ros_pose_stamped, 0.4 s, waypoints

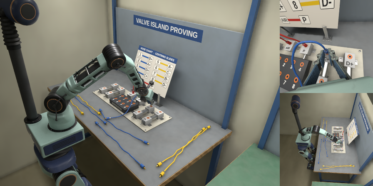R 657 1 91, 59 27 -76, 42 -91 -1, 15. Base. Camera -257 -981 899, 56 67 -48, 77 -63 2
pose: {position: {x: 0.6570, y: 0.0015, z: 0.0915}, orientation: {x: -0.917, y: -0.199, z: -0.337, w: 0.076}}
gripper: {position: 0.0154}
base: {forward: 0.0000, left: 0.0000, turn_left: 0.000}

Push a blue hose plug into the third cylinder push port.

pose: {position: {x: 0.6570, y: 0.0015, z: 0.0835}, orientation: {x: -0.916, y: -0.199, z: -0.340, w: 0.078}}
gripper: {position: 0.0006}
base: {forward: 0.0005, left: 0.0000, turn_left: 0.001}
